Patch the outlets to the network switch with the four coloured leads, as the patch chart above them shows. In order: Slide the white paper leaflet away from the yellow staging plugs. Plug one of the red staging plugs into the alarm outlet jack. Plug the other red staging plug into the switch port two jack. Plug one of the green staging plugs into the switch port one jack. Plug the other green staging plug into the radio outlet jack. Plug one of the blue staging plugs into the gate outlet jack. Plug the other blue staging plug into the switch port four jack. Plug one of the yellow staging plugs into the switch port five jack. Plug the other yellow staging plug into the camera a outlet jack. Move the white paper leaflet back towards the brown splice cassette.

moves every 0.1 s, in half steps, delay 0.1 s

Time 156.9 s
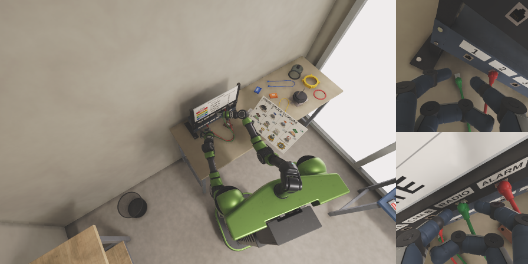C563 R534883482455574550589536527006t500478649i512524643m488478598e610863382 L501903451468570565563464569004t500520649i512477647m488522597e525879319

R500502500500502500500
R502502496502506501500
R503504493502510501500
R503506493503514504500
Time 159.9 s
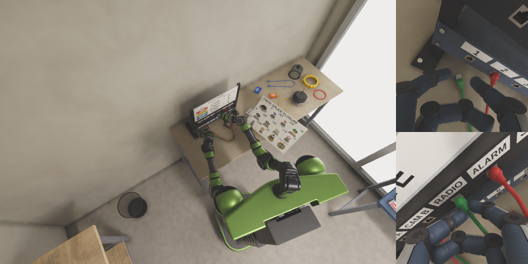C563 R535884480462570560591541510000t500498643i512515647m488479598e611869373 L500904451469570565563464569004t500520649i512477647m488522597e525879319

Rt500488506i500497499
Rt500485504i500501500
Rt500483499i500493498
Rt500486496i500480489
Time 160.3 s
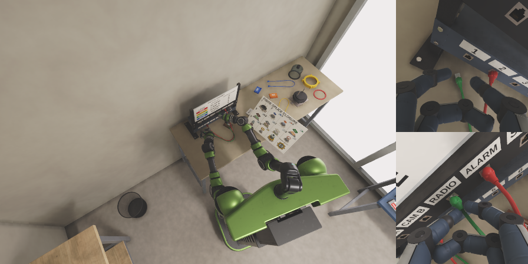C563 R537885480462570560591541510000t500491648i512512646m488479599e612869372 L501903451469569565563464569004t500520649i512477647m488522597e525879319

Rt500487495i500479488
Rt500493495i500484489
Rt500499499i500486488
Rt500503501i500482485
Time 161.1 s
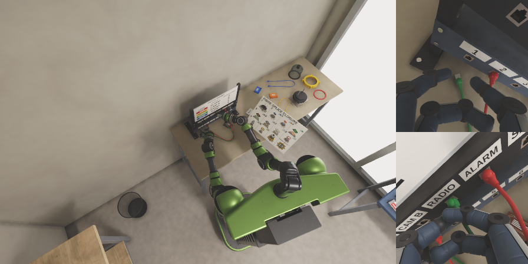C563 R536885481463570561591540509000t500485642i512485629m488478598e612869373 L501904451469570565563464569004t500520649i512477647m488522597e525879319

Ri500499495
Ri500501497
hold
Ri500499498
hold
R501498503
R502498505
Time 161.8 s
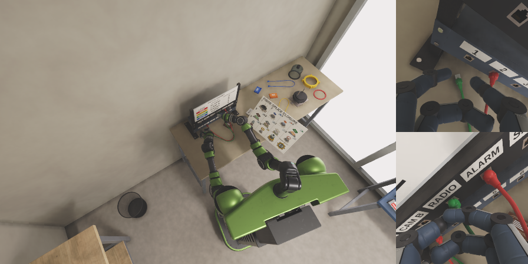C563 R536885481463570561591540509000t500486642i512487627m488478598e612869373 L501904451469570565563464569004t500520649i512477647m488522597e525879319

R502500505
R505500504
hold
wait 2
Rt500499504i500511511
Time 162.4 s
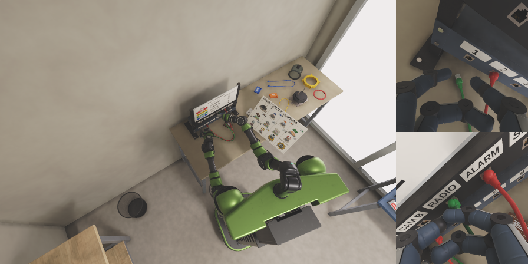C563 R536885481462570561591541510000t500486642i512487627m488478598e612869373 L501904451469570565563464569004t500520649i512477647m488522597e525879319

Rt500500504i500524515
Ri500524515
Ri500526512
Rt500499502i500527510
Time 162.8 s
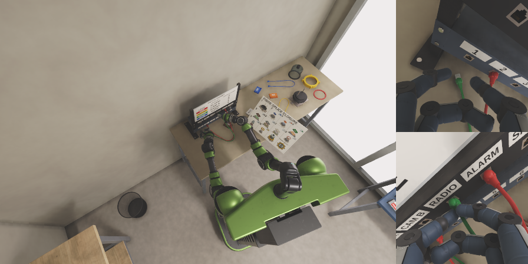C563 R536885481462570561591541510000t500487645i512506640m488478598e612869373 L501903451469570565563464569004t500520649i512477647m488522597e525879319

Rt500499502i500516506
R503504508i500506502
Ri500499500
Ri500497500
Ri500498500
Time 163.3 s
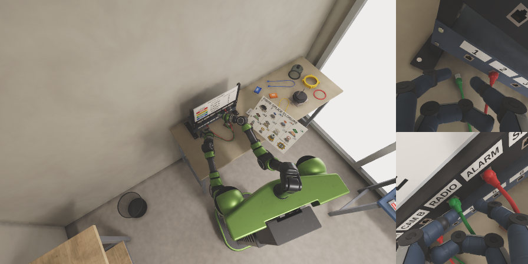C563 R536885481462570561591541510000t500487645i512523647m488478598e612869373 L501904451469570565563464569004t500520649i512477647m488522597e525879319

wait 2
Lt500499498i500492500
Lt500497497
Lt500496497i500493500
hold
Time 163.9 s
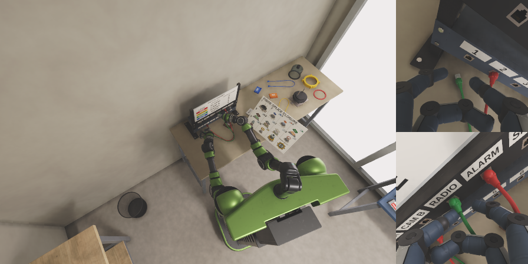C563 R536885481462570561591541510000t500487645i512522647m488478598e612869373 L501904451469570565563464569005t500518647i512471647m488522597e525879319

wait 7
L501502503
hold
hold
hold
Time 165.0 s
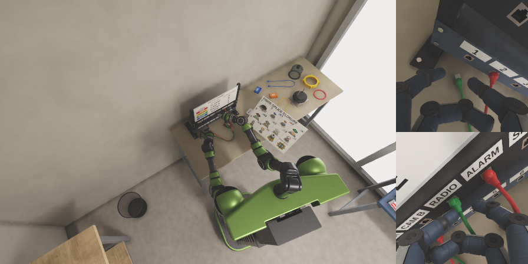C563 R536885481462570561591541510000t500487645i512522647m488478598e612869373 L501904451469570565563464569004t500516646i512469647m488522597e525879319

R508494502 L505508503
R513480491 L508518506499500502500
R522458473 L514534509499502502500
R529438458 L517542511498504504500
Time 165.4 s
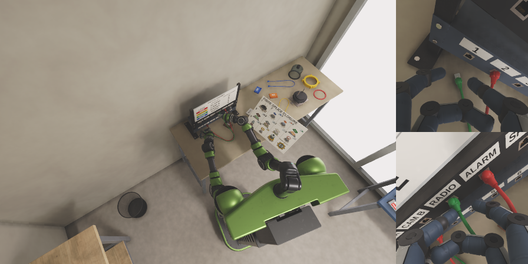C563 R537883480463570561591540509000t500486647i512522647m488478598e612869373 L501906453468570564563465569004t500516646i512469647m488522597e525879319

R529438454 L520546510
R523452462 L519542511501502503500
R511472477 L512538512
L506530514
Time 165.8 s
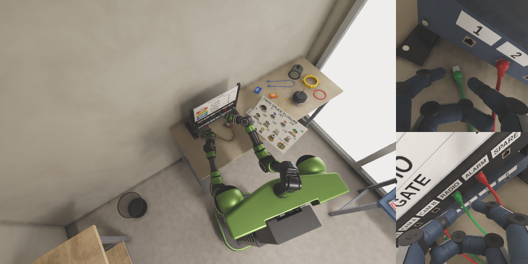C563 R542873473463570561591541509000t500485647i512522647m488478598e615872369 L504914455468569565565466568004t500516646i512469647m488522597e526878321

L504526515
R501500498 L503524512
L500520509
L500518504
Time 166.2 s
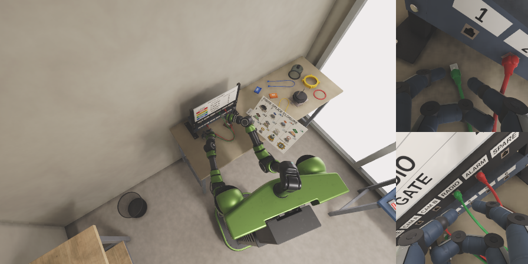C563 R542873473463570561591540509000t500485647i512522647m488478598e615872368 L505919458468569565565466568004t500516646i512469647m488522597e525877324

L499514502
L500512500
L500510500i500498500
Li500496501
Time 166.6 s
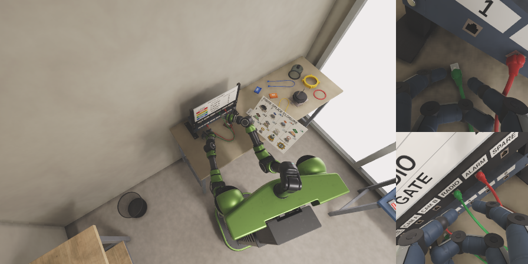C563 R542873473463570561591541509000t500485647i512522647m488478598e615872368 L505921458468569565565466568003t500516646i512471646m488522597e525877325

L502508501498502499500i500494502
Li500492503
Li500490503
Li500505503
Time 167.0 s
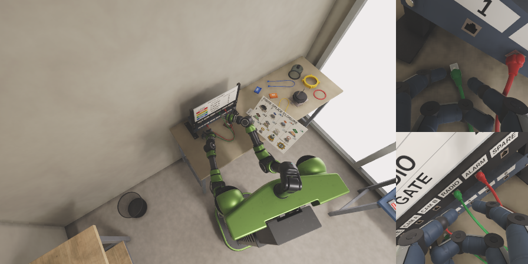C563 R542873473463570561591541509000t500485647i512522647m488478598e615872368 L505921458468569565566466568003t500516646i512470646m488522597e525877326

Li500521498
Li500527490
Li500522490
Li500514492
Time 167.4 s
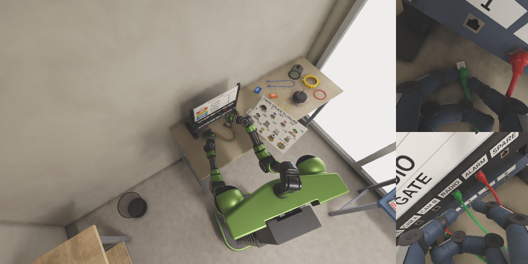C563 R542873473463570561591540509000t500485647i512522647m488478598e615872368 L505922458469569565565466568000t500516646i512490642m488522597e525877326

Li500511494
Lt500499499i500512493
Lt500497498i500513491
Lt500496498i500512491
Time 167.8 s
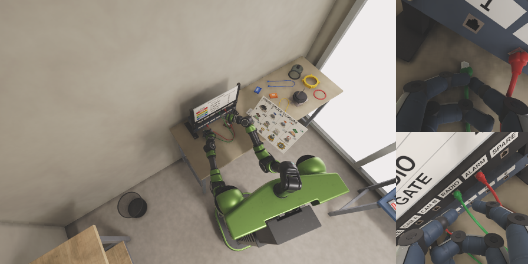C563 R542873473463570561591541509000t500485647i512522647m488478598e615872368 L505922458469569565565466568000t500516646i512504634m488522597e525877326

Lt500499500
hold
Lt500501501
hold
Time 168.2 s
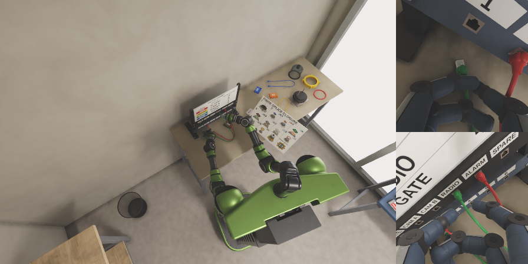C563 R542873473463570561591540509000t500485647i512522647m488478598e615872368 L505922458469569565566466568000t500516645i512511628m488522597e525877326

hold
Lt500488498
hold
hold
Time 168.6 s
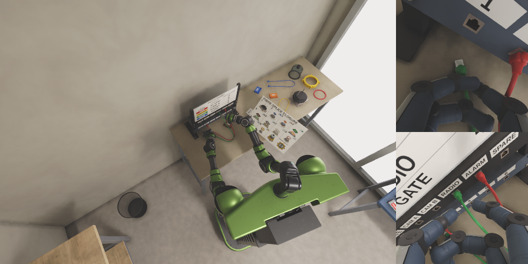C563 R542873473463570561591541509000t500485647i512522647m488478598e615872368 L505922458469569565566466568000t500513646i512511628m488522597e525877326

Lt500493498
hold
hold
hold
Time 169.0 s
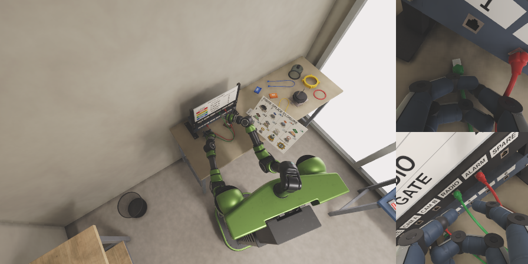C563 R542873473463570561591541509000t500485647i512522647m488478598e615872368 L505922458469569565565466568000t500510646i512510628m488522597e525877326

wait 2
L497500492
L494500484
L491500473
L488500465
L486500460
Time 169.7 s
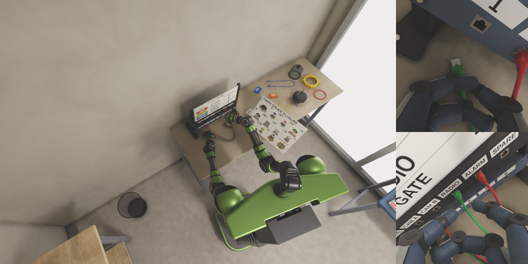C563 R542873473463570561591541509000t500485647i512522647m488478598e615872368 L504922456469569565565466568000t500510646i512510628m488522597e525878323

L485500457
L484500459t500493497
L486500460t500494497
L486500460t500493497
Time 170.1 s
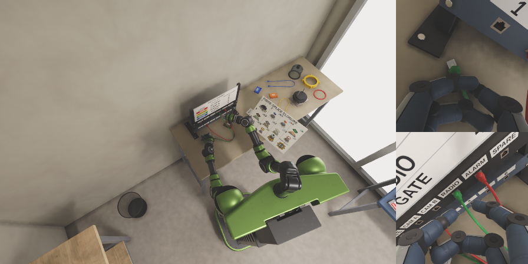C563 R542873473463570561591541509000t500485647i512522647m488478598e615872368 L501922449469569565565466568000t500510646i512510628m488522597e525880317

L486498460t500494498
L491494469t500495498
L495488478
L502478487
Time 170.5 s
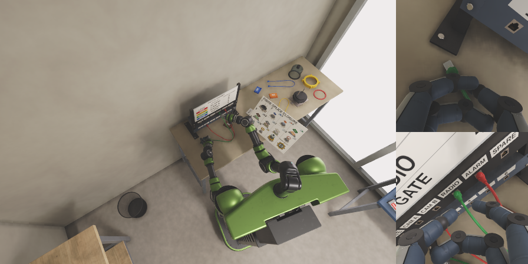C563 R542873473463570561591541509000t500485647i512522647m488478598e615872368 L499922443469569565565466568000t500509645i512510628m488522597e526881311

L506468492
L510456494
L509448491
L508452488
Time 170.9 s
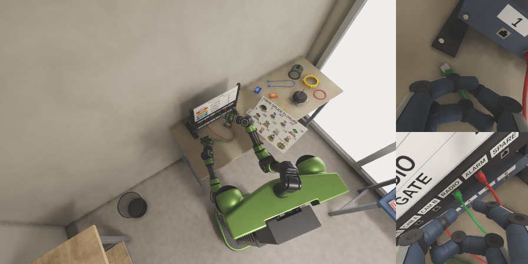C563 R542873473463570561591540509000t500485647i512522647m488478598e615872368 L500916441469569565565466568000t500509645i512510628m488522597e526882309

L505462489
L503476493
hold
hold
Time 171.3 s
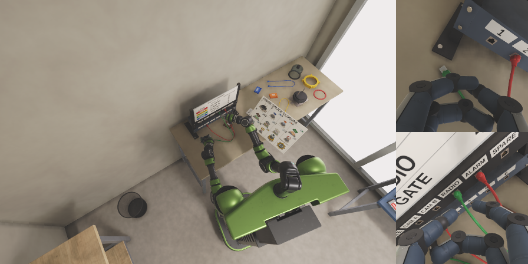C563 R542873473463570561591540509000t500485647i512522647m488478598e615872368 L501910440469569565565466568000t500509645i512510628m488522597e527882307

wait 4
L502498496
hold
hold
hold
Lt500503500i500493509
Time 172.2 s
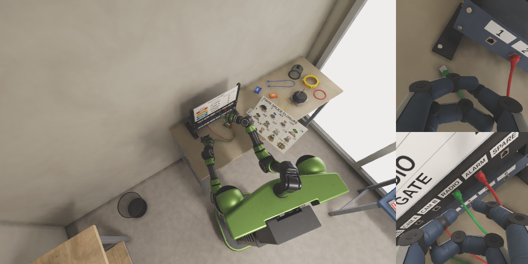C563 R542873473463570561591540509000t500485647i512522647m488478598e615872368 L501910440469569565565466568000t500509645i512510628m488522597e527882307

Li500478513
Li500476514
Li500474512
Li500483508
hold
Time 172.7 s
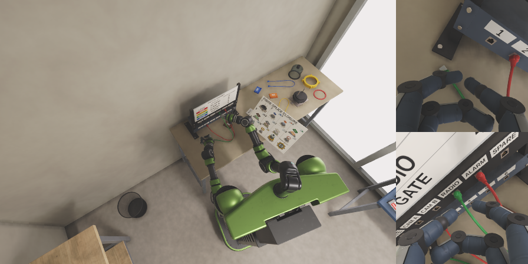C563 R542873473463570561591540509000t500485647i512522647m488478598e615872368 L501910440469569565565466568000t500512645i512492641m488522597e527882307

hold
hold
hold
R511492496504500500500 L501492498502498501500
R524484492508502502500 L501486498504498500500
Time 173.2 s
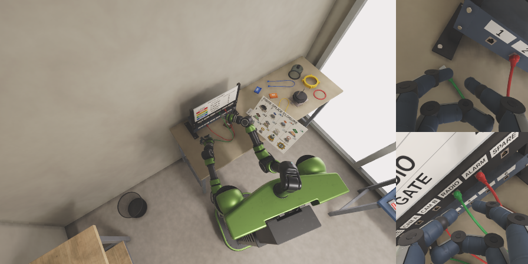C563 R542873473463570561591540509000t500485647i512522647m488478598e615872368 L501910440469569565565466568000t500512645i512479647m488522597e527882307

R547472485514502502500 L503482499510496498500
R570460480519504502500 L504480500515492496500
R590450475523506502500 L506484501525488494500
R602444472526508501500 L508490502529482494500
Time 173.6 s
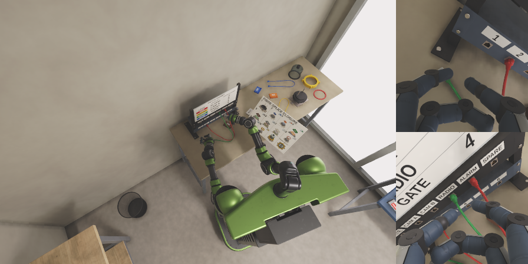C563 R549869471463565566591541511000t500485647i512522647m488478598e618875364 L501907440468566567563462568000t500512645i512479647m488522597e527883306

R608440470529508501500 L506500501532478493500
R606442469529508501500 L505502503530474492500
R591450473524508501500 L505504503525474494500
R575458478518508500500 L505500503520476496500
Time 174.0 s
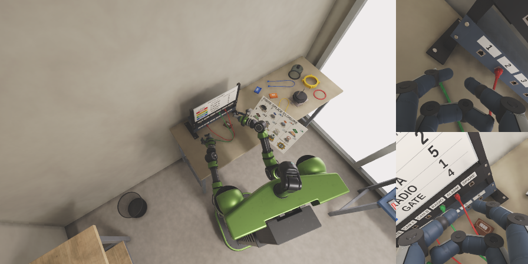C563 R568859467465552578591539514000t500486647i512522647m488478598e626880354 L502906441461555574553447566000t500512645i512479647m488522597e529883302

R561464483514508498500 L507498503515480496500
R564462482517508497500 L505500503513478495500
R580454477520510496500 L505502503510470494500
R597446474524514496500 L507502503508464493500
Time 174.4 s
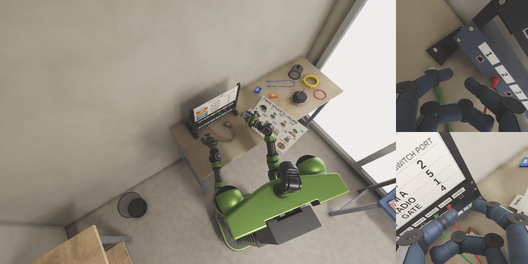C563 R580851463470544585592537514000t500486647i512522647m488478598e630881349 L503906442453548574542439567000t500512645i512479647m488522597e530883303

R605440471525516494500 L509500504503458493500
R608440470526516492500 L509502504500456491500
R608438470526518492500 L509500504495458491500
R605442471524518492500 L508500506491460491500
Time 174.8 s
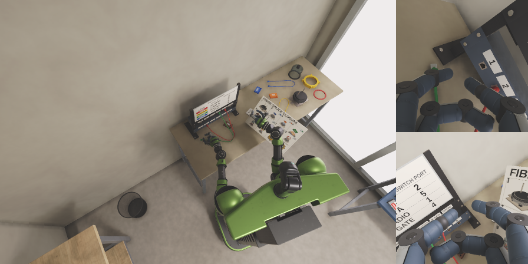C563 R596843460477533591594533511000t500486647i512522647m488478598e634883342 L503906442440547565526435571000t500512645i512479647m488522597e532882309

R595444473522518491500 L506500505486460491500
R580454477520516492500 L505500507483462489500
R557466483514512494500 L505498507479462488500
R537478489509508495500 L505498507477464489500
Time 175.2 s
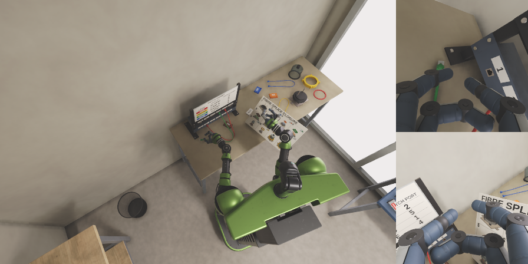C563 R616831455489519598596527505000t500486647i512522647m488478598e636883337 L504907443428555543501439580000t500512645i512479647m488522597e535879320

R517488493 L505498504472468489500
L503500504472470489500
L503506504472474489500
R499498497 L503514504475478492500
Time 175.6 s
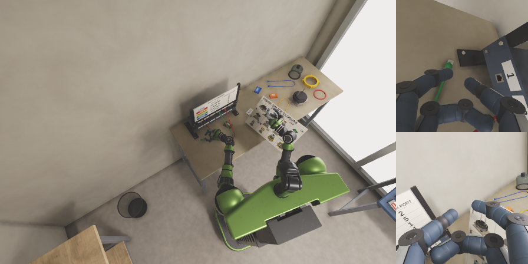C563 R621829454493516599597524503000t500486647i512522647m488478598e636884337 L505908444426565518480453586000t500512645i512479647m488522597e538873333

L501524503480486495500
L500530500488490497500
L499530497
L499522497
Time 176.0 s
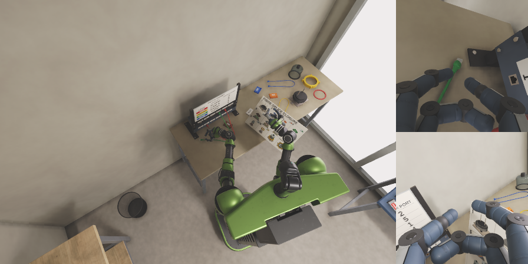C563 R621829454493516599597524503000t500486647i512522647m488478598e636884337 L506912445428569501469466588000t500512645i512479647m488522597e539867343

L499512497
hold
hold
hold
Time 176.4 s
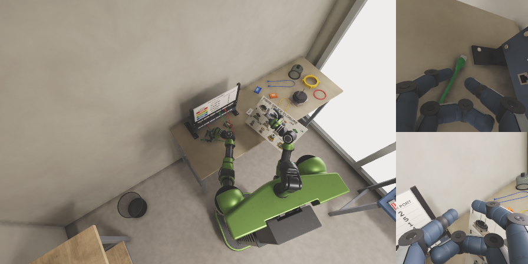C563 R621828454493516599597524503000t500486647i512522647m488478598e636884337 L506915445428569500468466588000t500512645i512479647m488522597e539866345

hold
hold
hold
R498498495
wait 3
L493502497
L487506496
L477514493500502500500
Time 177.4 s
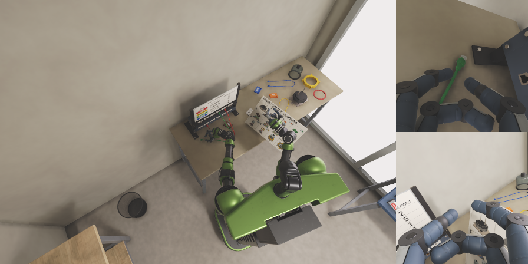C563 R621829453493516599597524503000t500486647i512522647m488478598e636884336 L505915444428569500468466588000t500512645i512479647m488522597e539866344

L470518492
L469522491500504500500
L472522493
L480520495
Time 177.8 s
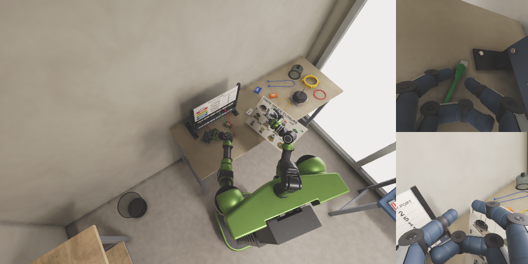C563 R621829453493516599597524503000t500486647i512522647m488478598e636884336 L500919444428569501469466589000t500512645i512479647m488522597e537867343

L488516497
R499498497 L492512498
L495508497
Li500499500
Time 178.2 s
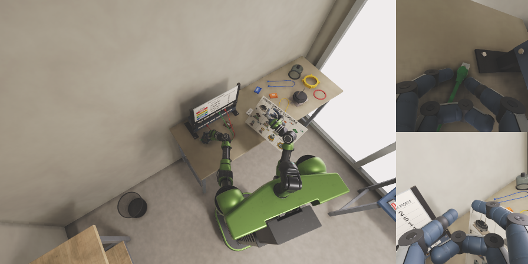C563 R621828453493516599597524503000t500486647i512522647m488478598e636884336 L498922444428569501469466589000t500512645i512480646m488522597e536867343

Li500497500
Li500495501
Li500494502
L499502497i500492503
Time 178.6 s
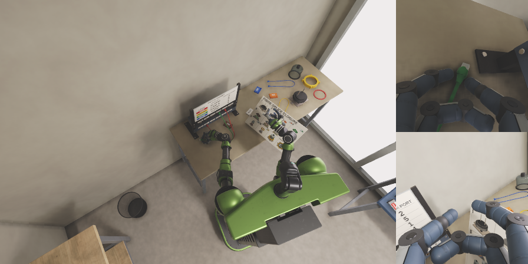C563 R621828453493516599597525503000t500486647i512522647m488478598e636884336 L498922443428569501469466589000t500512645i512480646m488522597e536867344

Li500500503
Li500524491
Li500526488
hold
